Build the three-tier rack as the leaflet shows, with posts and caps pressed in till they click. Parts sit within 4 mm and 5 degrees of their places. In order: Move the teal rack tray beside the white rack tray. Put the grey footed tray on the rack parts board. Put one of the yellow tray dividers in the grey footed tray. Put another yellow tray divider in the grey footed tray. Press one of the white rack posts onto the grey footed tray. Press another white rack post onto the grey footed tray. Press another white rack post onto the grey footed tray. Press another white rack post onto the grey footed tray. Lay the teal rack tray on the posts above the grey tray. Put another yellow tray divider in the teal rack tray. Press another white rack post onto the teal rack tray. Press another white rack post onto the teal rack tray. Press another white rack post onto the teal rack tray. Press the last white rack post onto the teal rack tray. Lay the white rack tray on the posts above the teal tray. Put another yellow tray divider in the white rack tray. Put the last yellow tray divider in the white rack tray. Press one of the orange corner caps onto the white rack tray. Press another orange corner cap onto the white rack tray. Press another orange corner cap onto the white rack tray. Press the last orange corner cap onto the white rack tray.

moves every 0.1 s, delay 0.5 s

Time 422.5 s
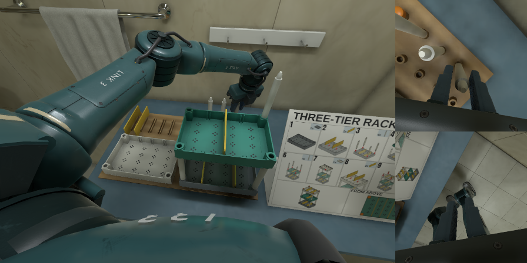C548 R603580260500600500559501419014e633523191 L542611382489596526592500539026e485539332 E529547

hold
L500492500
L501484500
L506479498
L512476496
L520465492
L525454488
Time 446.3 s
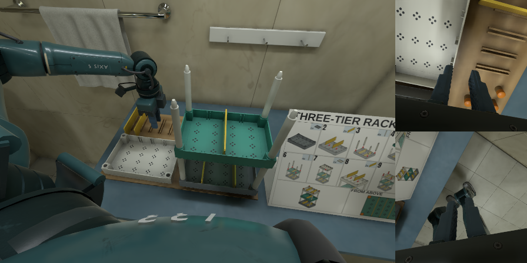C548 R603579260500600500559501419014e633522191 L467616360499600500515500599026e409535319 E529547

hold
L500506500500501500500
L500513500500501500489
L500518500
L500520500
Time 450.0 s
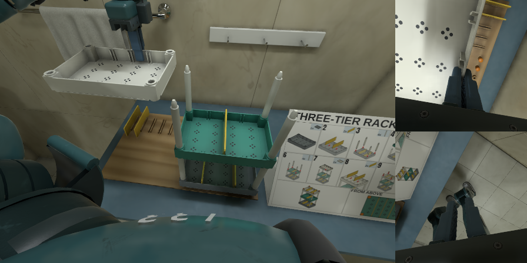C548 R603580260500600500559500419014e633523191 L469546362500600501515499599003e415516319 E529547

L551508473e532489507
L550509471499500500500e534490506
L549510471e536491505
L547512473e536493504
L544511475e536494503
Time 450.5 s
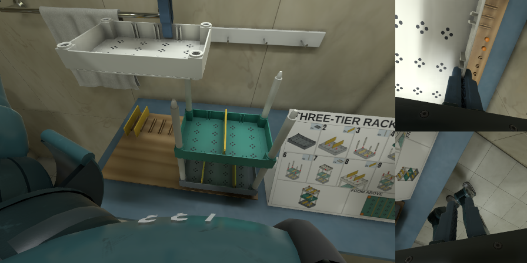C548 R603580260500600500559500419014e633522191 L494536352500600502513498599003e431503322 E529547

L534508480e529496501
L522505487
L510502494
hold
L500500500
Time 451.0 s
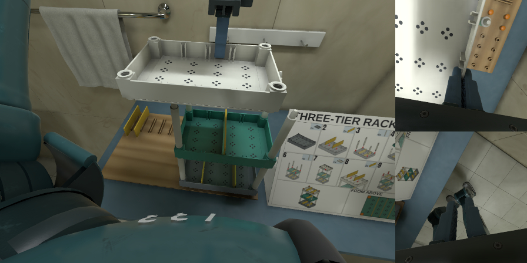C548 R603580260500600500559500419014e633522191 L519541338499600501513499599003e447499324 E529547

hold
L500500502
L501500510
L503500521
L505502529498500500500
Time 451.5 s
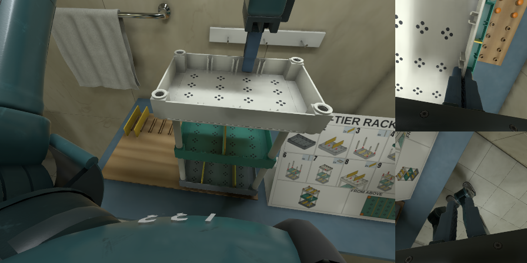C548 R603580260500600500559500419014e633523191 L530543332500600501513499599003e456498325 E529547

L505503531
L503505522
L502507510
L501507502
L500507500
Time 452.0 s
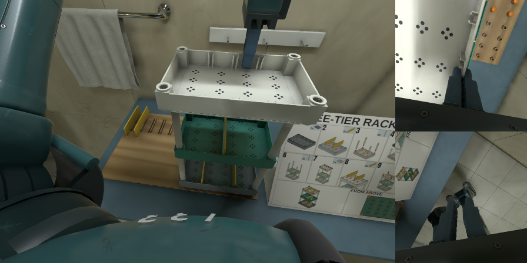C548 R603580260500600500559501419014e633523191 L531544338500600501514499599003e457499325 E529547

L500508500
L500508500
L499507500
L500506500
hold
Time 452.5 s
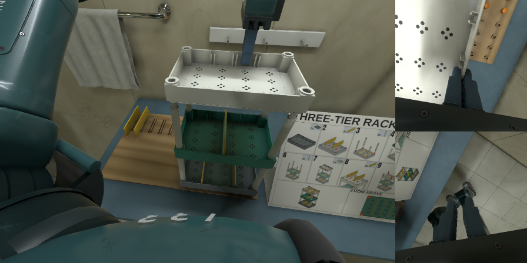C548 R603580260500600500559501419014e633523191 L532548346500600500513500599003e460503327 E529547

hold
L500501499500500500511
hold
L500501500
hold
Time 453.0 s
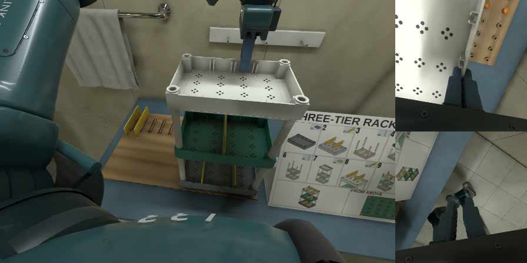C548 R603580260500600500559501419014e633523191 L532551347500600500513500599003e460504328 E529547

hold
hold
L500491500500500500514
L500482500
L500478500e503489494
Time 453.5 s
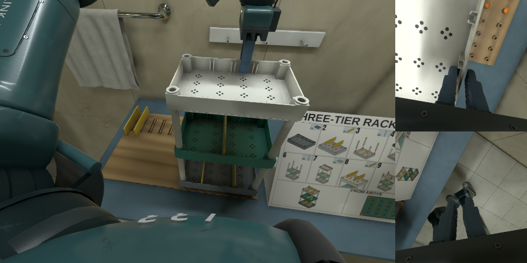C548 R603580260500600500559501419014e633523191 L532552346500600500513500599014e460504328 E529547

L498478502
L489480512500502500500
L479485523500505500500
L466493534500510500500
L456504539500516500500
L452516537500520500500
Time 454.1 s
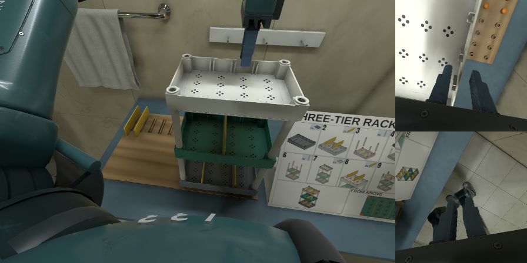C548 R603580260500600500559501419014e633523191 L532544347500600500513500599028e461501326 E529547

L451525532501522500500e464517503
L452532528501524500500e463519501
L452537524500526500500e464523500
L454541518500528500500e465523498
L455544514500529500500
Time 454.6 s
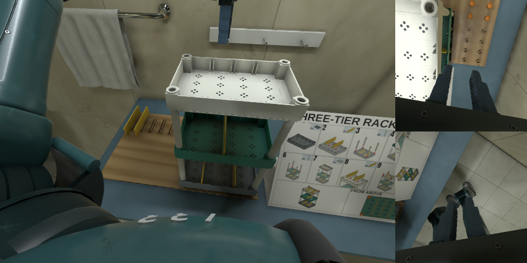C548 R603580260500600500559501419014e633523191 L514541362500600500532500595028e449506328 E529547

L456545511500528500500
L457548508500528500500
L459549505501528500500
L460550502501527500500
L461550499500525500500
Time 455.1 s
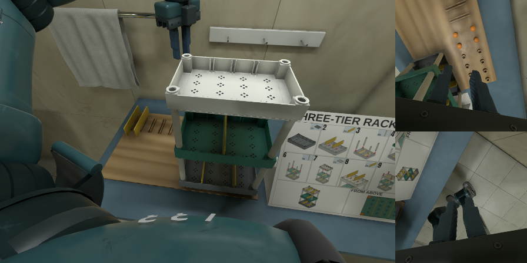C548 R603580260499600500559501419014e633523191 L488561375500600500573500568028e429518327 E529547

L462551497500524500500
L464551494500521500500
L466550492500518500500e483511486
L472543493500513500500
L478535493500508500500
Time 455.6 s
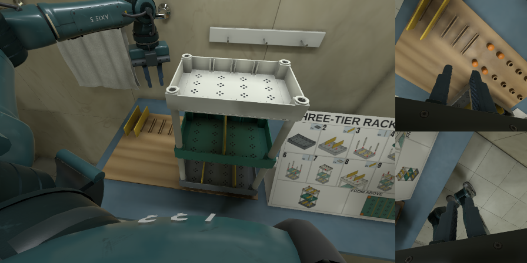C548 R603580260499600500559501419014e633523191 L464588378500600500598500522028e413531321 E529547

L484529494
L490520496
L495510498
L498503500
hold
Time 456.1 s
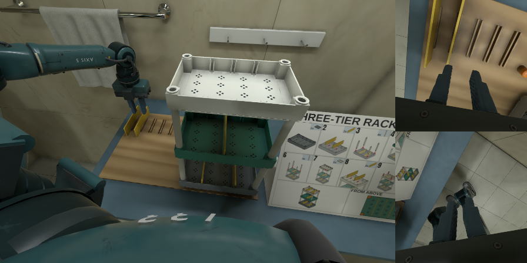C548 R603580260499600500559501419014e633523191 L446615374499600500599501488028e405538315 E529547

hold
L501504505
L502509510500500500487
L502515510
L502519509
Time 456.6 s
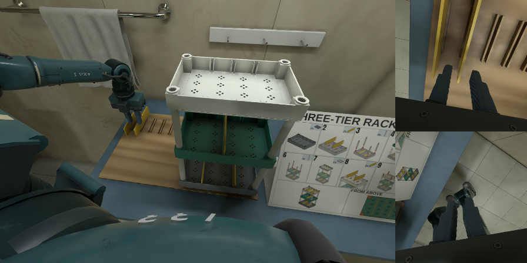C548 R603580260500600500559501419014e633523191 L442622373499600500599501486028e404539315 E529547

L501518505
L500514501
L500508500
L500503500
hold
